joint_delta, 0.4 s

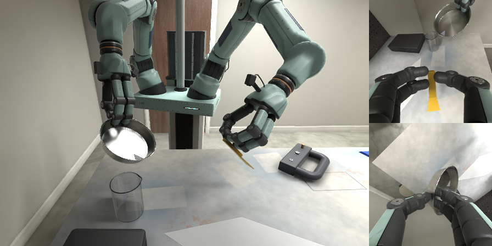R joints -49 59 -50 66 15 61 -78, 759 62 191, 36 18 -92, 36 88 32, 0, tips 0 -10 175, 15 12 179, -15 12 179. L joints 12 37 -20 78 32 69 -47, 744 372 163, 48 -58 -66, -83 -54 -14, 9, tips 0 18 159, 15 -13 160, -15 -13 159. Torso joints 535. Camera 1185 387 411, -87 -26 -42, -28 96 0

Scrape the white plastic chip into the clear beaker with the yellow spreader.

R531530507404450511437501t500524487i500474485m500474487 L562502582562672509351491t500483488i500513493m500513493 T501
